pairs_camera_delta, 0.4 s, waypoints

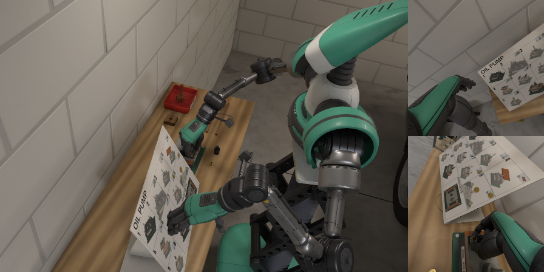R -47 66 1487, -10 74 67, -73 40 -55, 0, tips 14 36 123, 17 58 124, 7 44 64, -10 42 57, -22 41 52. L -16 215 943, -11 74 67, 99 14 0, 96, tips 15 12 123, 21 -106 124, 4 -106 125, -13 -107 122, -28 -104 102. Base. Camera 1132, 11 -74 -67

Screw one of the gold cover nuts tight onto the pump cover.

R: position x=+0 y=+0 z=+0 rotation rx=-1.4 ry=+9.3 rz=+8.5 grip=+3 thumb thumb_x=+1 thumb_y=-1 thumb_z=+0 index index_x=-1 index_y=+1 index_z=+0 middle middle_x=+0 middle_y=+0 middle_z=+0 ring ring_x=+0 ring_y=+0 ring_z=+1 little little_x=+0 little_y=+0 little_z=+1 | L: position x=+0 y=+1 z=-1 rotation rx=+0.0 ry=+0.1 rz=-0.1 | base forward=+0 left=+0 turn_left=+0.0
